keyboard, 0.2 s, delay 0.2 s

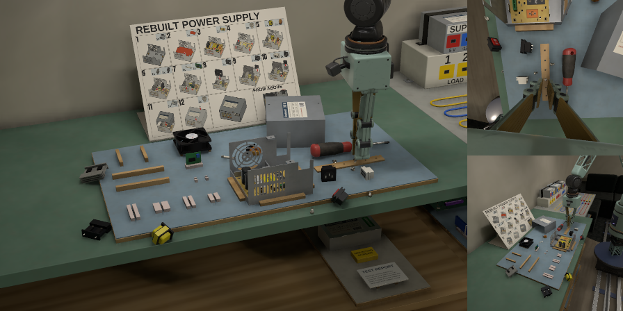R 266 764 1494, 0 100 0, -12 0 99, 14. Base. Camera 816, -2 46 89, 100 3 0

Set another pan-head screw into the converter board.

> f3 x1
